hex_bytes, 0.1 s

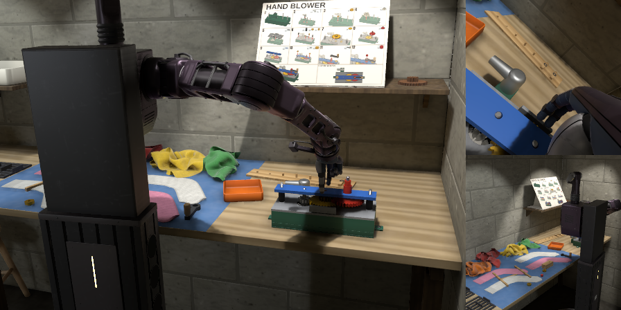R 230 465 1214, 0 100 1, 34 -1 94, 48, tips 13 9 104, 20 69 105, 5 69 105, -8 34 55, -18 33 49. Base. Camera 579, -1 29 96, 100 4 0

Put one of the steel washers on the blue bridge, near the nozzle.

8008008008008008006A2800800800800800800800800800800800800800800800800800800
